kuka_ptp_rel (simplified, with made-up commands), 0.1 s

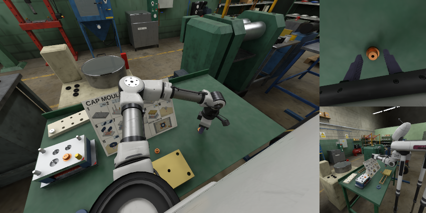R joints 8 97 101 110 -93 -78 27, 463 -413 33, 1 0 -100, -58 81 0, 48. Torso joints 673. Base. Head -26 47. Camera 242 -35 604, 62 -30 -73, -43 -90 0

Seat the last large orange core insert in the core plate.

PTP_REL {A1 0.07, A2 -0.55, A3 0.30, A4 -0.02, A5 0.75, A6 0.08, A7 -0.18}
GRIP(8.1)
SET_torso({t1 2.9})
